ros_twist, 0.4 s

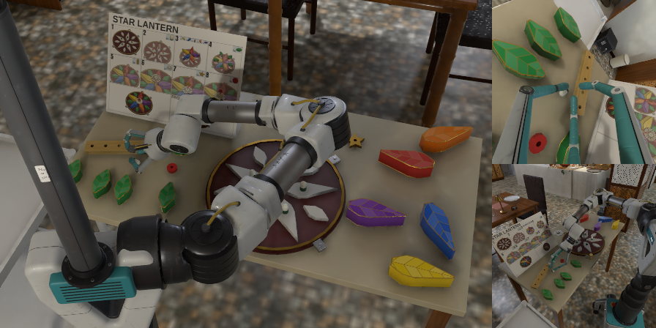R 576 13 48, 46 55 -69, 89 -29 36, 25, tips 0 -19 200, 16 9 199, -16 9 199. Base. Camera -511 -263 1304, 63 -2 -78, -8 -100 -4

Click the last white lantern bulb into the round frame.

twist: {linear: {x: 0.000, y: -0.002, z: -0.051}, angular: {x: 0.00, y: 0.00, z: 0.02}}
gripper: {position: 0.025}
thumb: {thumb_x: 0.000, thumb_y: 0.000, thumb_z: 0.000}
index: {index_x: 0.000, index_y: 0.000, index_z: 0.000}
middle: {middle_x: 0.000, middle_y: 0.000, middle_z: 0.000}
cmd_vel: {linear: {x: 0.000, y: 0.000}, angular: {z: 0.000}}
